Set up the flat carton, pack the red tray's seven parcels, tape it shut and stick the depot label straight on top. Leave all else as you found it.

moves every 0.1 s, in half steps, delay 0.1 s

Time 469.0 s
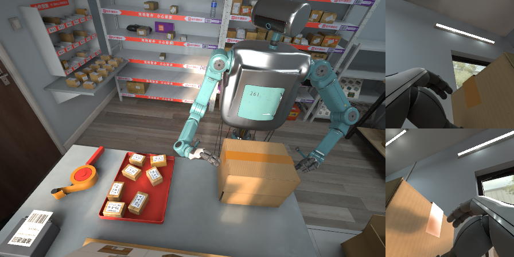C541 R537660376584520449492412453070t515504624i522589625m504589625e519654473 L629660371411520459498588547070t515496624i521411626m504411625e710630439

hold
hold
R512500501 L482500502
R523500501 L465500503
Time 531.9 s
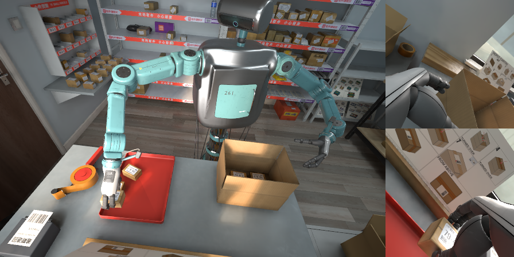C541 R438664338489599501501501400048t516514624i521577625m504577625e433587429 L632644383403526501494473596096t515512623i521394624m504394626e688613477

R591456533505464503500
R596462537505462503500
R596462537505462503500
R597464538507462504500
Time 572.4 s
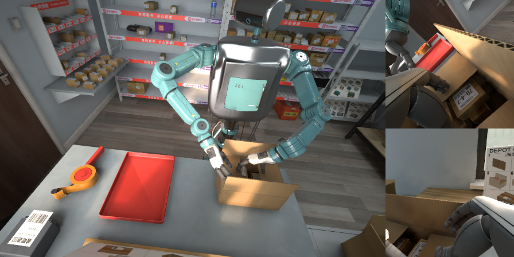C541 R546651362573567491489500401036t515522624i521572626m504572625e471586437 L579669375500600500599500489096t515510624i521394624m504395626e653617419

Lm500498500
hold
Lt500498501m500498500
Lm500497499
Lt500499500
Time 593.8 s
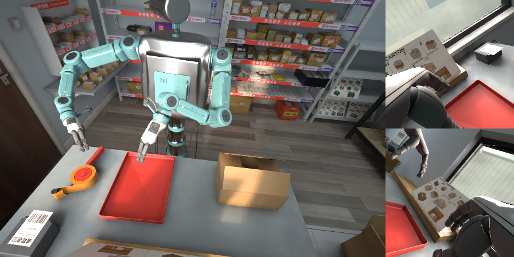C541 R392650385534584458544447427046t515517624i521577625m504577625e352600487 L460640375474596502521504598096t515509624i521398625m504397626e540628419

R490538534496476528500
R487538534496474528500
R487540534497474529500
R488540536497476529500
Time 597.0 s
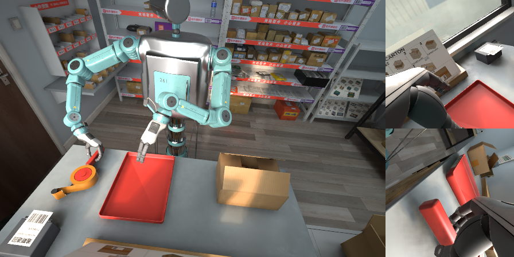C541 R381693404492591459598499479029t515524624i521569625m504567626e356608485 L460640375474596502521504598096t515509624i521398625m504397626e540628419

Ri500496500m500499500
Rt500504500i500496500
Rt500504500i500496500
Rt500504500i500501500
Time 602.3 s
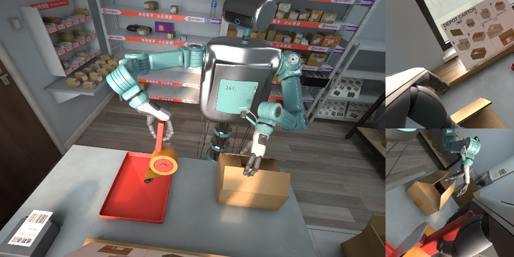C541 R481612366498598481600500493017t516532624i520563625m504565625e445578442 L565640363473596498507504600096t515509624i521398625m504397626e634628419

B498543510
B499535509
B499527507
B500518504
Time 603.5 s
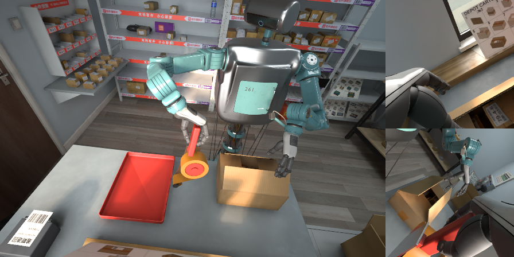C541 R507612363499598481600500497017t515532624i520563625m504565626e472578437 L591640363474596498503504600096t515509624i521398625m504397626e661628422

R497474508501502484500t501522492i500484494m500491496 L485502509500502500500t500497500i500501500m500502499
R497452515502504468500t502525490i500482493m500490495 L471506515500504500500t500497501m500500499
R495442518504504462500t502526490i500481493m500488496 L463508519t500487503i500506502m500503500
R496444517504502462500m500489496 L463508519500504500500t500499500i500501500m500501500
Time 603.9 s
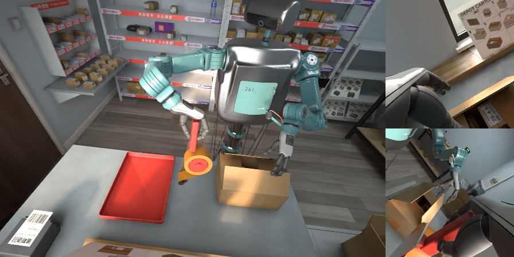C541 R507604365517597483598482494017t515532624i522562625m504565625e470578439 L586641366474596498505504600090t515504625i521400626m504399625e658629422

R496444517504502462500 L463508519500504500500t500492502i500507502m500505501
R497444515504504462500 L466508518500504500500t500506498i500499499m500501500
R499446516504504462500 L466508518500504500500t500499500i500501500m500502500
R506448513502504461500 L467514517500504500500t500491501i500506501m500504500
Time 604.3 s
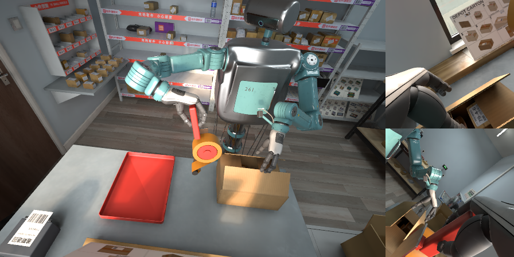C541 R508592369542589485589456491017t514531624i522562625m504565626e468579442 L578643369474596499508503600084t515502626i521405627m504402625e653629422

R521452504503504463500t503527489i498483493 L474530514t500480502i500511501m500507500
R541456496502502468500 L482546510500502500500t500506499i500493498m500498500
R568462485499500473500 L489564505
R586466478497500476500 L495578504t500518497i500491498
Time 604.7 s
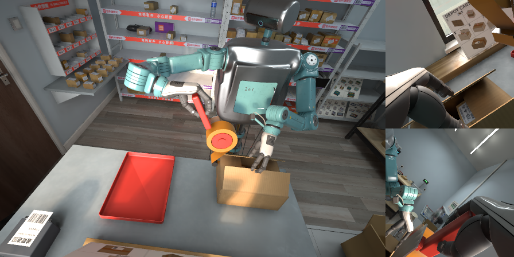C541 R517583368561577485577437489017t514531624i522562625m504565626e468581442 L574652372474597499510503599080t516500626i521408628m504403626e651633425

R599474477498500482500 L501576503t499503499i501489497m500503500e512522522
R605478479499500487500 L502564501t499493501i500493498m500506500e511516517
R608482482 L503548499t499493502i500494499
R608488485500500500500 L502536501t499495501m500500501
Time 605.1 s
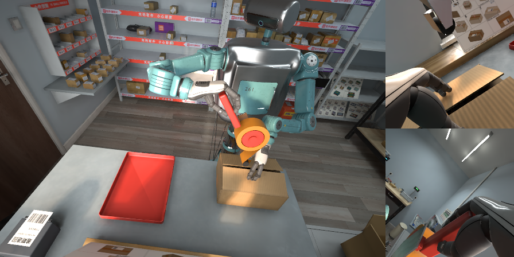C541 R539578364568572484571431490017t514531624i522562625m504565626e473582435 L573663372473596499510504599083t516502626i521403627m505406625e652636429

R609492488499500504500 L502526501t499495501i500499500
R610494489500502507500t505527489m501489495 L503524502t499494501i500502501
R611498492500502507500 L502522501t500493501i500503501m500499501
R610504493501500510500 L503522499t499495500
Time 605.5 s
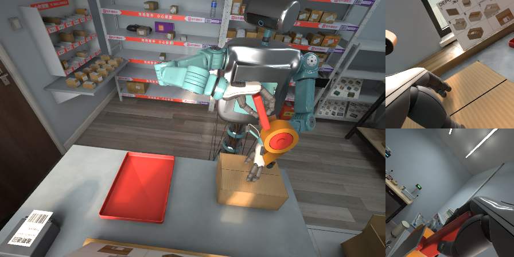C541 R563577362563576485575435489017t515531624i522562625m504564626e481579427 L573665372473596499510504599080t516500626i521403627m505406625e652637430

R607512494501500513500 Lt499496500i501500500m499498500
R606520496502500516500 L503520499t499497500i500499500
R605528500501500517500 Lt499497500
R606534503501500520500 Lt499499500i500497499m500497500
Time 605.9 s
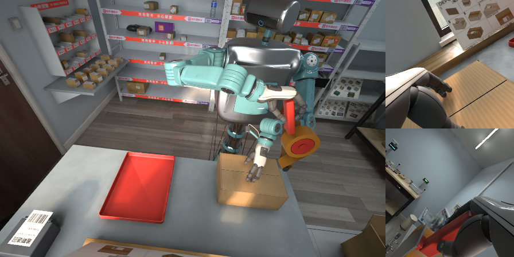C541 R583581362555582487582443489017t515531624i522562625m504564625e489575420 L573665372473596499510504599081t516501626i521404627m504406625e652637430

R605538505503502521500 Lt499500500i500497499
R603538503503502521500 Lt499501499i500497499m500496500
R602540502503500521500 L502520501t499502500
R599544503502500523500
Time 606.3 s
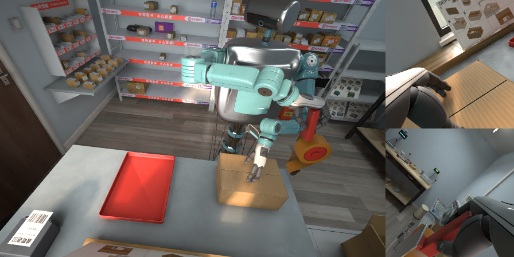C541 R608591364539591490591460488017t515531624i522562625m504564625e510567411 L573665372473596499510503599084t516501625i521400626m505406625e652637430

R590554502501500520500 Lt499502500m499496501
R577564503500500519500 Li500499500m499496501
R562578505501502517500 Lt499503499
R548590503500502514500
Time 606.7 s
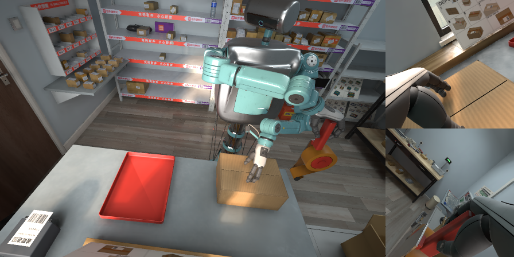C541 R625605366525596491596474487017t516531624i522562625m504564625e528566408 L573665372473596499510504599084t516501626i521399626m505406625e652637430

R539598502500500514500
R532594502501500513500
R519560500500500507500
hold
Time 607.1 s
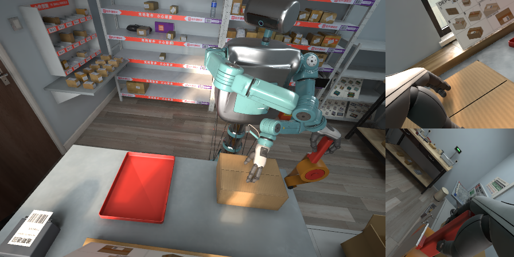C541 R631623367516598492598483487017t516531624i522562625m504564625e538572407 L573665372473596499510504599085t516502625i521399626m505406625e652637430

R498498499
hold
R498498499
R492496502500502500500
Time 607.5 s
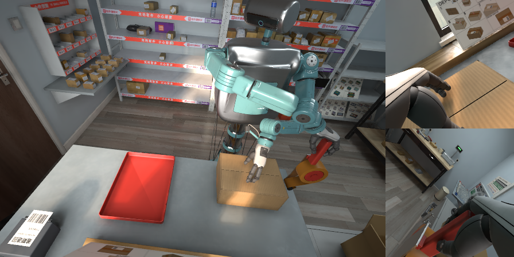C541 R631624367516598492598483487017t516531624i522562625m504564625e538572407 L573665372473596499510504599085t516502625i521399626m504406625e652637430

R482494505501504503500
R482494505502504508500
R488496504502504516500
R494496501503502521500
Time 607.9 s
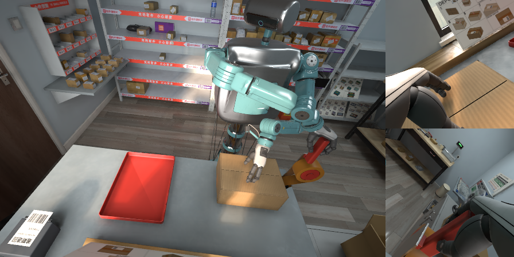C541 R628623368510599492598489484017t516531624i522562625m504564625e538568407 L573665372473596499510504599085t516502625i521399626m504406625e652637430

R498496499504502527500e544488505
R501496498505502532500
R501498498504502534500e565504510
R499498497503502531500
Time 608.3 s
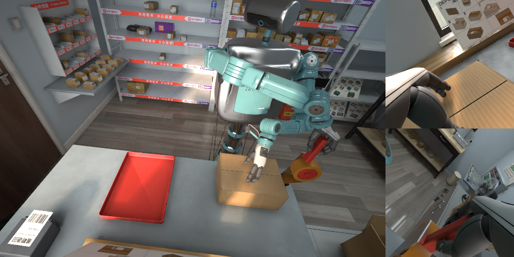C541 R627623368491599495598508483016t517530624i522561625m504562624e545566409 L573665372473596499510504599085t516502625i521399626m504406625e652637430

R497500498505502529500e562512515
R496498499503500521500
Rt500526490i498479493
Lt499503499
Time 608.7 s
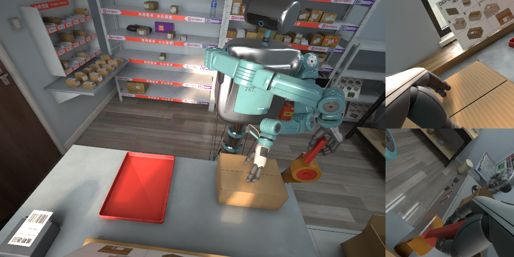C541 R627623368476597497596523483017t518532624i522564626m504564625e556569411 L573665372473596499510504599085t516502625i521399626m505405625e652637429

hold
R496498499500500507500
R497488498499500512500
R498476496499500516500t499525490i500477491
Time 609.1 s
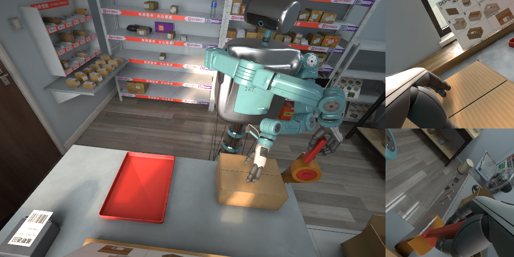C541 R627622368475597497596524483017t518533624i520565626m504564625e557568411 L573665372473596499510504599085t516502625i521399626m505405625e652637430

R498466499500500514500e539494516
R494462501
R487464501501500503500
R481464500498500496500t498524491
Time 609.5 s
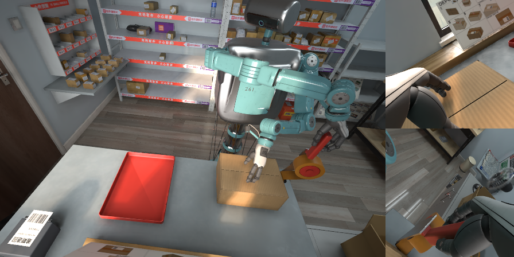C541 R628615368472596497595527483017t518533624i523565626m504565625e561567413 L573666372473596499510504599085t516502625i521399626m505405625e652637430

R474470500497500486500
R466474501497500476500
R460482502497500472500
R457488503495500471500e398500488
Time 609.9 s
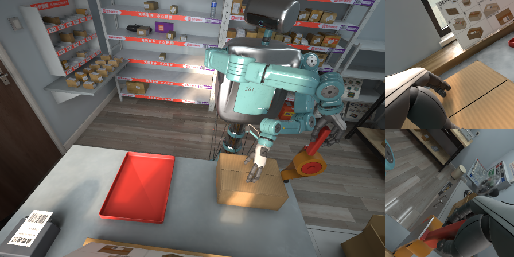C541 R622609368489599494598510482017t515532624i523563626m504564625e542564409 L573665372473596499510504599085t516502625i521399626m504405625e652637430

R456492505497498472500t502526489i497480492e406506493
R456494505499498476500
R455498504499500480500
R453500505499500483500
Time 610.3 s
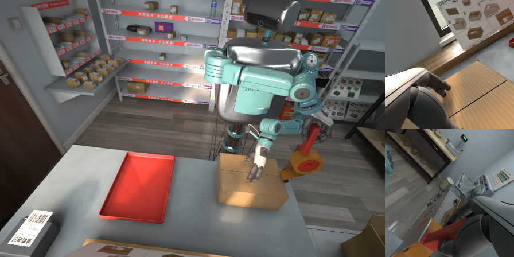C541 R613609369507599491598492483017t514532624i521562625m504565625e523566408 L573665372473596499510504599085t516502625i521399626m504405625e652637430

R449500505500500486500
R447502504499500490500
R447502504500500493500t505526490
R447502504501500496500
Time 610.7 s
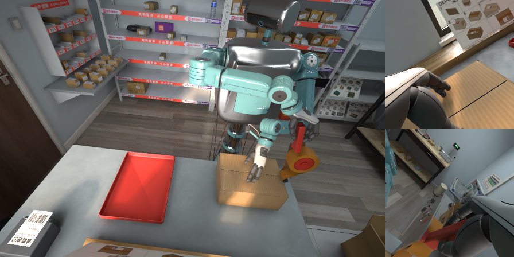C541 R603609370516598490597483483017t515532624i521563625m504564625e509569411 L573666372473596499510504599085t516502625i521399626m504405625e652637430

R447504504502500497500
R450504503502500497500
R455504504499498497500
R457504503499500497500
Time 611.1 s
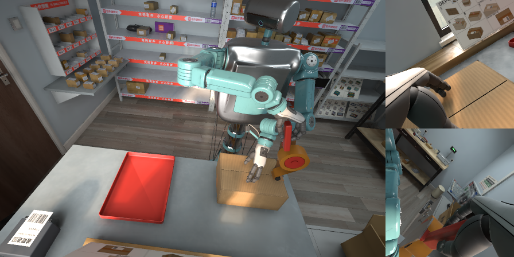C541 R592609371519598490596479483017t515531624i521563625m504564625e499572415 L573666372473596499510504599085t516502625i521399626m504405625e652637430

R473504501501500498500
hold
hold
hold
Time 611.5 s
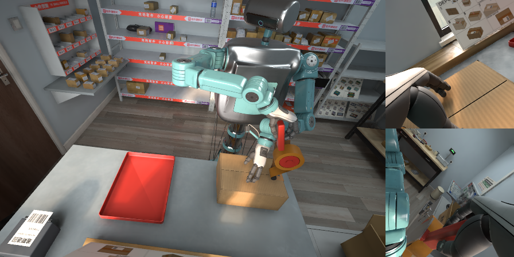C541 R589609371520597490596478483017t516531624i521563625m504564625e496573416 L573666372473596499510504599085t516502625i521399626m504405625e652637430

L509500504499502497500
L514482507498504496500
L515474510494514494500
L512478515493524493500t500498500i500499500m500503500
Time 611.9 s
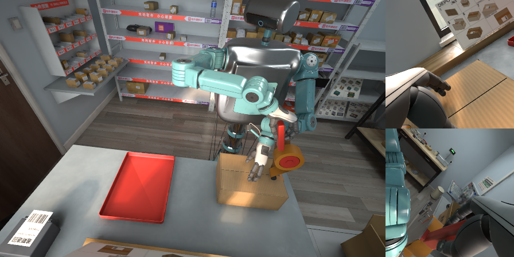C541 R589609371520597491596478483017t516531624i521563625m504564625e496573416 L575663373476597499515505599089t515504624i521399626m504402626e655636429

L511490517491532489500t500492500i500505500m500508500
L508496517489534488500t500488500i500509500m500512500
L508498517489536488500t500489500i500507499m500512500
L508500520489536488500t500489500m500512500e534484489
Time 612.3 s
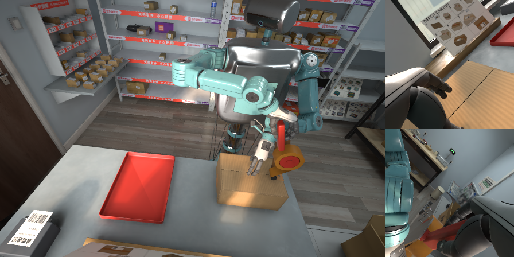C541 R589609371520597491596478483017t516531624i521563625m504564625e496573416 L577661376483598496536510593071t515495625i521407627m504411626e660635428

L508502520491534489500t500489500i500505499m500512500
L508502520491534489500t500490500i500511500m500505500
L508502520489536488500t500498500i500512500m500505500
L510502518489536488500t500498500i500511500
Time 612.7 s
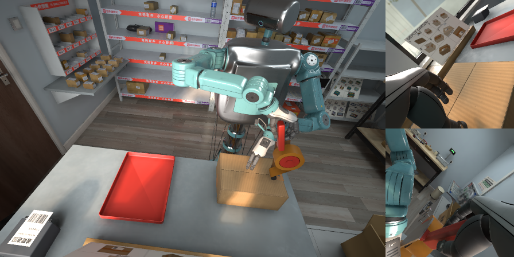C541 R589609371520597491596478483017t516531624i521563625m504564625e496573416 L580662381491599491563513577048t515483625i521418626m504423626e668631426

L508502520490534486500t500501500i500499500m500501500
L507502519492534487500t500492499i500503500m500503499
L508500520491536489500t500499500i500503500m500501500
L508500520489536488500t500495499i500505499m500503499
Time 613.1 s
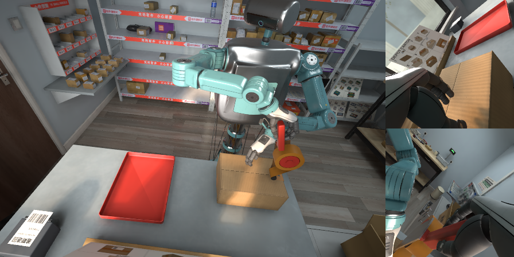C541 R589609371520597491596478483017t516531624i521563625m504564625e496573416 L582662385497599484582511557041t515480624i521422626m504426625e673628424

L510502518489534488500t501486497i500511498m500505499
L510502518491534489500t500501500i500502500m500499500
L508506517491532489500
L506510516492528490500
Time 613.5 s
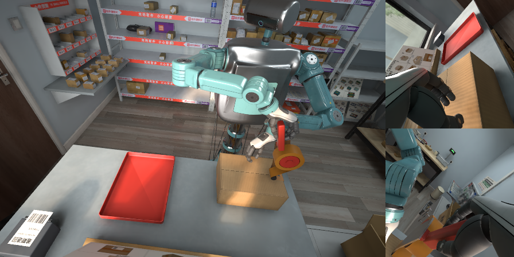C541 R589609371520597491596478483017t516531624i521563625m504564625e496573416 L584662389501597476594507534035t516477624i521427625m504427625e676624423

L505518511494518494500
R496502499 L504526505498508496500
R483504501500498500500 L501524503
R465504503499496497500 L500520500
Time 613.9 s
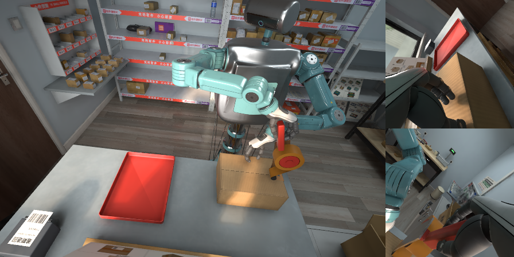C541 R589609371520597491596478483017t516531624i521563625m504564625e496573416 L584665390502596474597505525040t515481624i521426625m504426625e677624423

R445506504501494496500 L501520498501500498500
R433508504501494496500
R431510502499494494500 Lt503499501
R430512504500496493500
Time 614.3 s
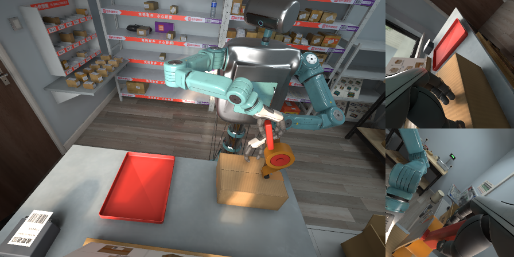C541 R575610373526596491596473488017t516531624i521563625m504563625e485578423 L584666391503596473597504525041t513482624i521426625m504426625e677624423

R430514504500498493500 Li501499500
R428514503500500493500 Lt504499501
R428514503502500494500
R430514504502500494500
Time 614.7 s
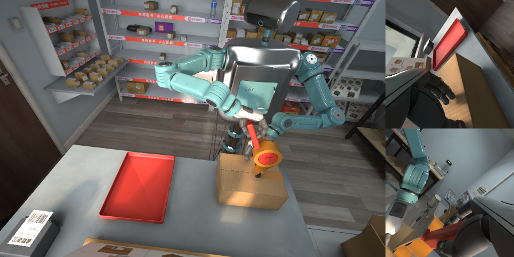C541 R560612374533594490593466488017t516532624i521563625m504564625e476584432 L584666391503596473597504525041t513481624i521426625m504426625e677624423

R430514504502500494500t502526490m500491496 Lt505499500
R428516503502500494500
R428516503502500494500 L502520497501500503500
R428516503501500496500
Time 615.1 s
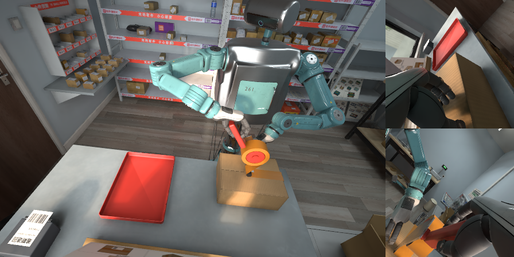C541 R548614376540591490591459488017t516532624i521563626m504564625e471586439 L584666391503596473597504525041t514481624i522426625m504426625e677624423

R428516503501500496500 Lt505498500
R428516503502500494500 Lt506498501i499499500
R428516503500500493500
R428516503501500496500
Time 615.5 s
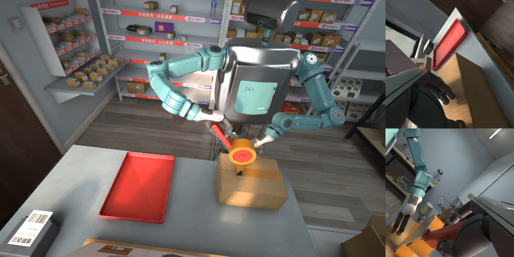C541 R533616377546588489587453489017t516532624i521563626m504564625e466588447 L584665391503596473597504524041t514481624i521425625m504426625e677624423

R430514504501500496500 Li500501500
R430514504501500496500 L504520498t506497500i500501500
R428514503502500497500
R431512502501498496500
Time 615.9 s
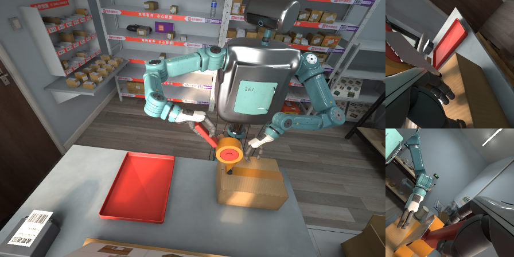C541 R516618379553584488584446489017t516532624i521563626m504564625e463590453 L584665391503596473597504524040t515481624i521426625m504426625e677624423

R436512503499498487500 Lt506498500
R443510503498500477500
R457506500497500469500
R469502499496500466500
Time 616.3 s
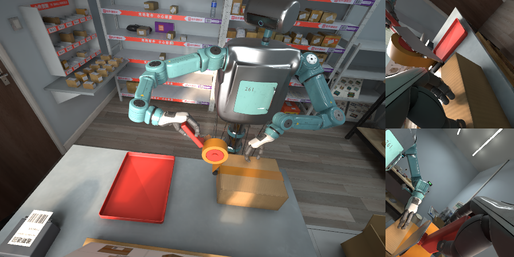C541 R505620380565575487574433491017t513529624i521560625m504563625e464593453 L584665390503596473597504524041t515481624i521426625m504426625e677624423

R485498497497500476500 Lt506497501
hold
hold
hold
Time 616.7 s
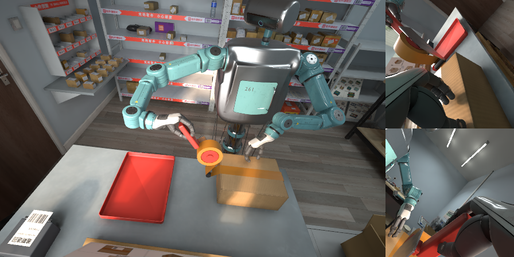C541 R503620380572568486567427492017t513530624i521560625m504563625e464595452 L584665390503596473597504524040t515481625i521426625m504426625e677624423

hold
Rt507528490i499483493m501491497
R499498497501500496500
hold
hold
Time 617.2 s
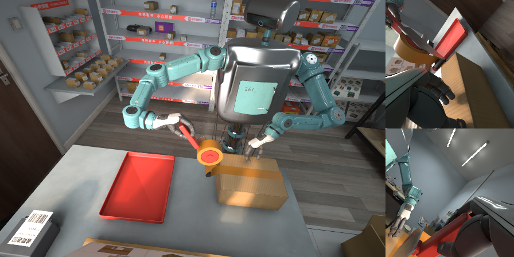C541 R503620380572568486567426492017t513530624i521560625m504563625e465595452 L584665390503596473597504524040t515481625i521426625m504426625e677624423

R497510498498500482500 Lt506498499
R494520498497500469500
R494518498498500474500
hold
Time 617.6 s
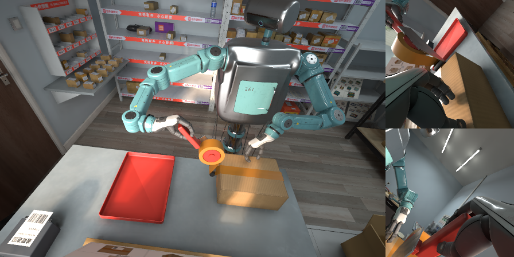C541 R503622380581557486557418493017t514529624i521560625m505563625e467600450 L584666390503596473597504524040t515481624i521426625m504426625e677624423

hold
Lt502497500i500502500m500501500
R501500498 Lt501494500i500504500m500502500
R508504498505502496500t507529489 Lt501490499i500506499m500503499
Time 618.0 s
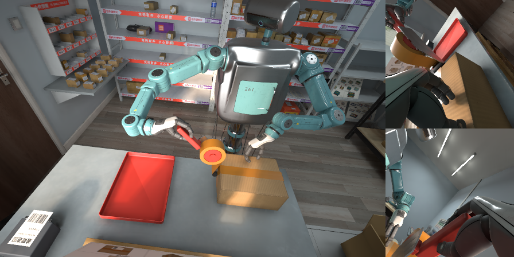C541 R503622380582556485555417493017t514529624i521560625m505563625e467600450 L584666390503596473597504524040t515481624i521427625m504426625e677624423

R516510498509506494500 Lt501491499
R517512497508508491500 Lt501492500i500503500m500501500
R515510496505508489500 Lt502495500i500499500
R512506496502506482500 Lt502496500i500498500m500499500
